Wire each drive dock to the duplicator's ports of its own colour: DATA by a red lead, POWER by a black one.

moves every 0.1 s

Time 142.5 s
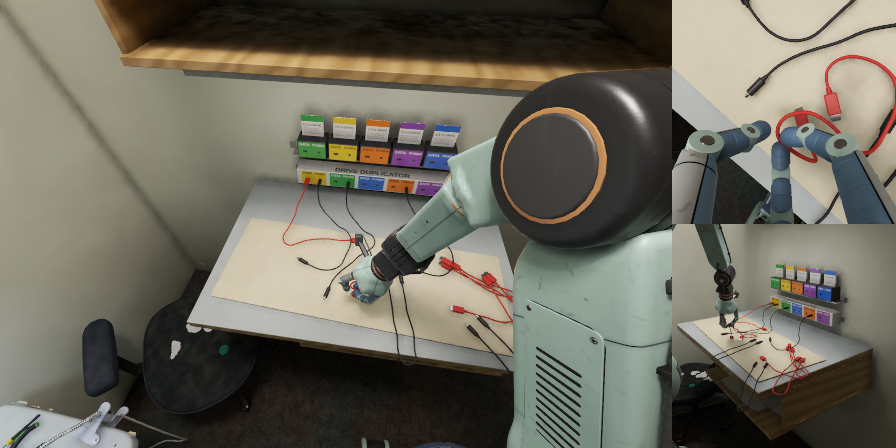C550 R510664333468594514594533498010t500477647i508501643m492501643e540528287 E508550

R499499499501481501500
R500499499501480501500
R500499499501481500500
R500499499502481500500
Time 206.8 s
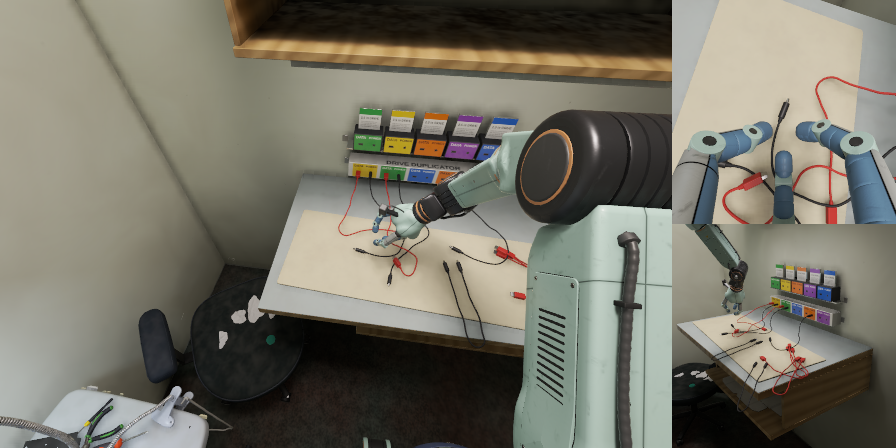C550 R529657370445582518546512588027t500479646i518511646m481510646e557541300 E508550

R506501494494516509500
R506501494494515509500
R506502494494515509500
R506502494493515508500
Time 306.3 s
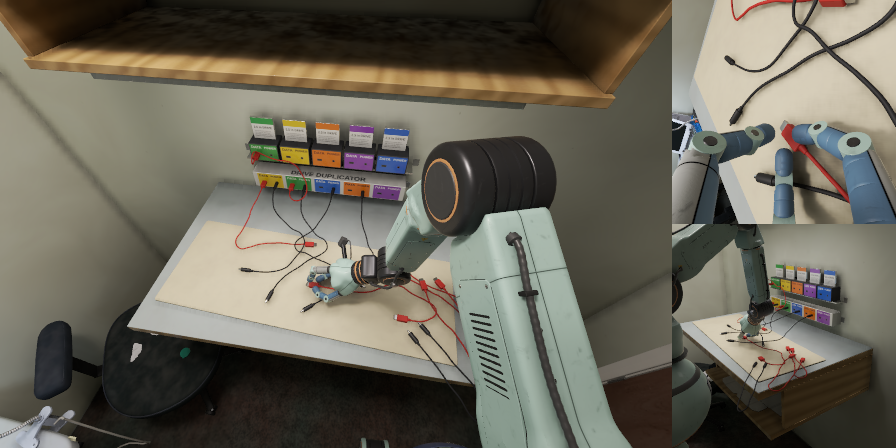C550 R483676345426565519563576484018t500482645i515509644m486508645e537553308 E508550

R500506500i504502502
R500505500i505503503
Rm497502501
Rt500499500i501501501
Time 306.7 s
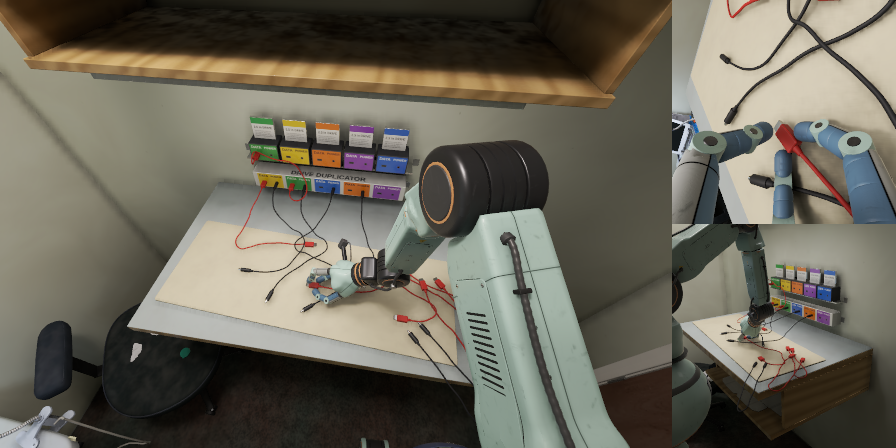C550 R483678345426564519563576484024t500479647i517509646m482509646e537554309 E508550

hold
Ri502502501
Rm498503501
Rt500505500i496499501m503499501
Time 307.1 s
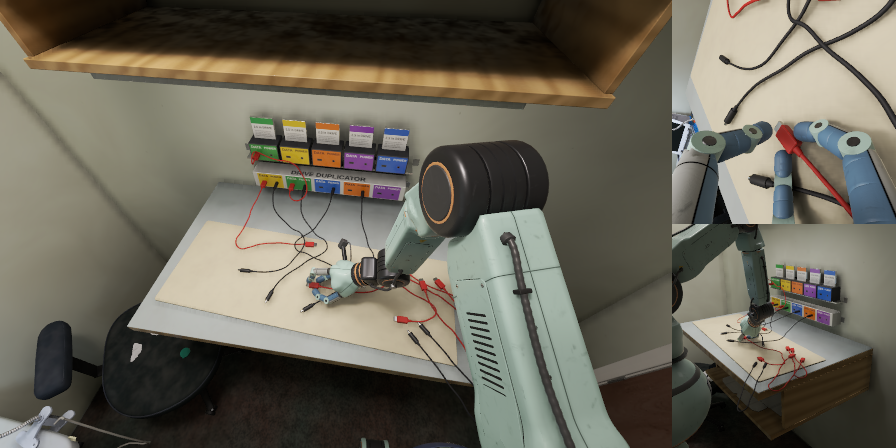C550 R483678345426565519563576484025t500479646i517509646m482509646e537554309 E508550

hold
Rt500505500i495498500m504499500
Rt500505500i495498499m505498500
Rt500505498i492496496m508496496
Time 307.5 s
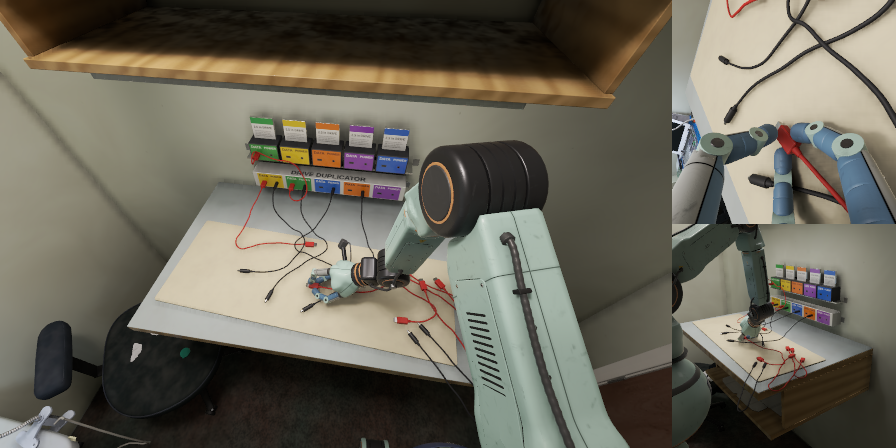C550 R483678345426565519563576484016t500485647i514508647m485508647e537554309 E508550

Rt500513492i480489487m520490488
Rt500520487i471484478m529485478
Rt500515490m528488480
Rt500512492i470488477m530488478
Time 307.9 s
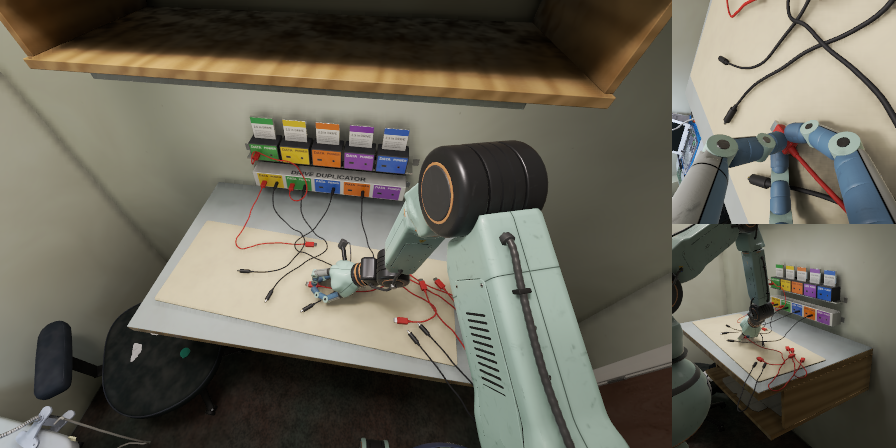C550 R483678345426565519563576484005t500495641i512502645m487503645e537555309 E508550

hold
Ri470488477m530489478
Ri469488477
Rm531489477
hold
Ri469489476
hold
R500498500
R500495500
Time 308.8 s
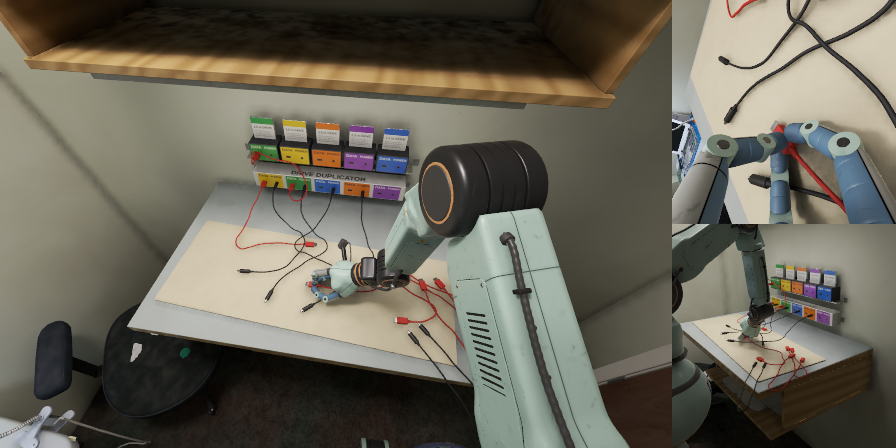C550 R483678345426565519563576484005t500495641i512502645m487502645e537554308 E508550

R500491500i468489476m532490477
R500488500
R500485500t500511493
R500483500
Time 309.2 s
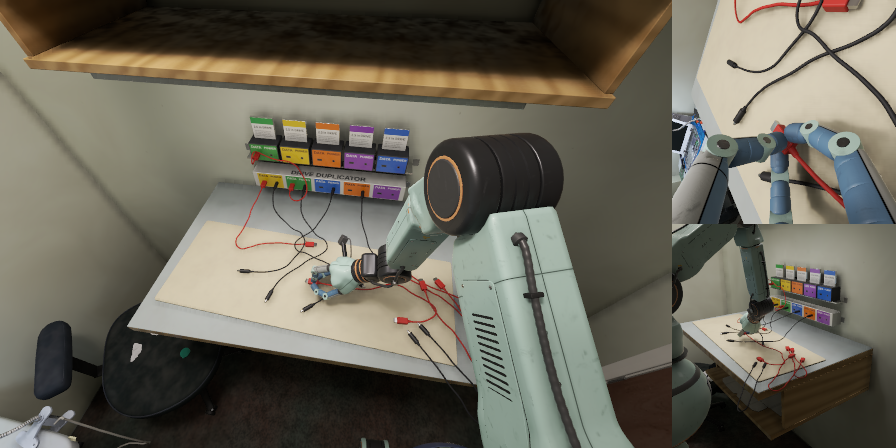C550 R483673345426565519563576484005t500495641i512502645m487502645e537550306 E508550

R500482500
R500485500i468490476m532490476
hold
R500498500
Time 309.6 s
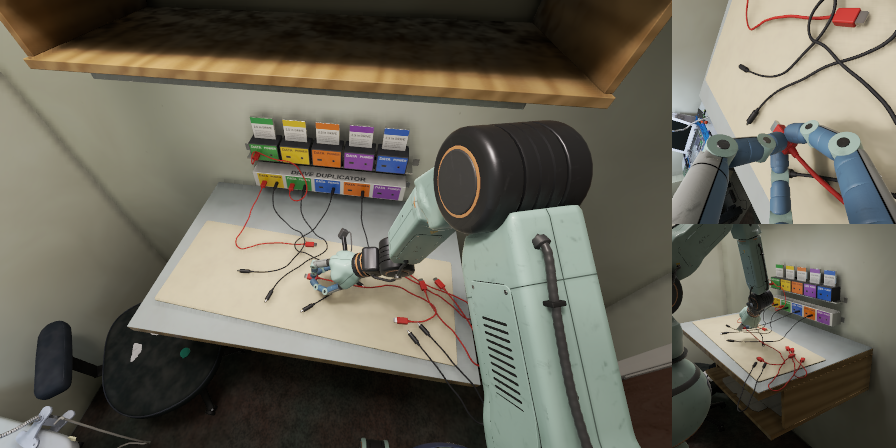C550 R483667345426565519563576484005t500495641i512502645m487502645e538545303 E508550

hold
Rm533491476
R500496503499501499500t500510494i467490475
R499488511497506495500
